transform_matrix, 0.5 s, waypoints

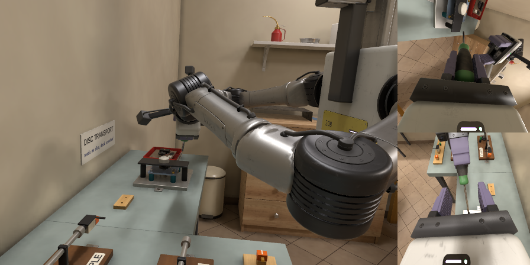R 499 -94 224, 13 91 -39, 99 -8 13, 55. L 508 13 205, 1 -82 -58, 0 -58 82, 29. Base. Camera 544 753 350, -9 -98 -20, -100 8 5
right matrix: -0.090 0.988 0.128 0.499 0.406 -0.081 0.910 -0.094 0.910 0.134 -0.393 0.224; gripper: 0.055
left matrix: 1.000 0.004 0.007 0.508 0.009 -0.575 -0.818 0.013 0.001 0.818 -0.575 0.205; gripper: 0.029
base: 0.000 0.000 0.000

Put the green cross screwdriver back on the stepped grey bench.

right matrix: -0.083 0.988 0.131 0.499 0.414 -0.086 0.906 -0.091 0.906 0.130 -0.402 0.224
left matrix: 1.000 0.004 0.009 0.509 0.009 -0.576 -0.817 0.016 0.002 0.817 -0.576 0.206; gripper: 0.000
